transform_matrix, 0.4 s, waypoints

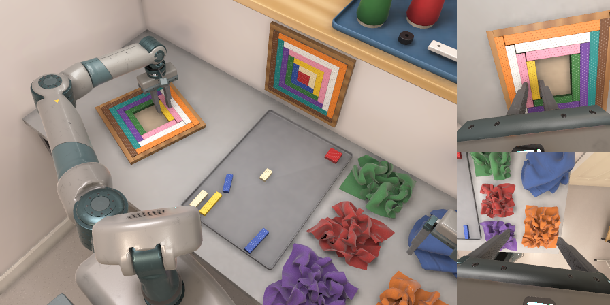R 520 -333 282, 0 0 -100, 0 -100 0, 128. L 538 654 30, 0 0 -100, -98 22 0, 31. Camera -31 -240 1172, 42 41 -81, 70 -72 -1
right matrix: 1.000 0.000 -0.002 0.520 0.000 -1.000 -0.001 -0.333 -0.002 0.001 -1.000 0.282; gripper: 0.128
left matrix: -0.218 -0.976 0.001 0.538 -0.976 0.218 -0.005 0.654 0.004 -0.002 -1.000 0.030; gripper: 0.031

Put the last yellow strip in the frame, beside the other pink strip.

right matrix: 1.000 0.009 -0.002 0.520 0.009 -1.000 -0.002 -0.333 -0.002 0.002 -1.000 0.282
left matrix: -0.218 -0.976 0.002 0.538 -0.976 0.218 -0.008 0.654 0.008 -0.004 -1.000 0.044; gripper: 0.036
